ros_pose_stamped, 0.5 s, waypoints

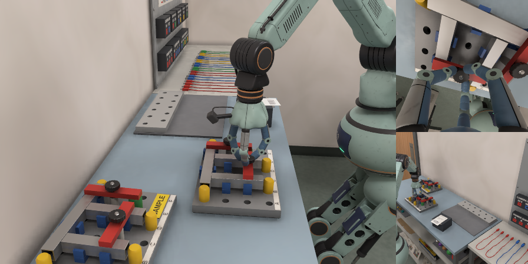R 399 402 937, -1 1 -100, -18 -98 -1, 23, tips 0 -20 146, 17 2 144, -14 17 145. Base. Camera 424 1221 1370, 11 -91 -41, -99 -12 0
pose: {position: {x: 0.3994, y: 0.4022, z: 0.9371}, orientation: {x: -0.996, y: 0.088, z: 0.004, w: 0.003}}
gripper: {position: 0.0231}
thumb: {thumb_x: 0.0000, thumb_y: -0.0198, thumb_z: 0.1455}
index: {index_x: 0.0169, index_y: 0.0017, index_z: 0.1443}
middle: {middle_x: -0.0140, middle_y: 0.0169, middle_z: 0.1450}
base: {forward: 0.0000, left: 0.0000, turn_left: 0.000}

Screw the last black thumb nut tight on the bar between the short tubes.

pose: {position: {x: 0.3966, y: 0.4021, z: 0.9381}, orientation: {x: -0.995, y: 0.095, z: 0.004, w: 0.003}}
gripper: {position: 0.0297}
thumb: {thumb_x: 0.0000, thumb_y: -0.0236, thumb_z: 0.1457}
index: {index_x: 0.0204, index_y: 0.0034, index_z: 0.1446}
middle: {middle_x: -0.0170, middle_y: 0.0195, middle_z: 0.1450}
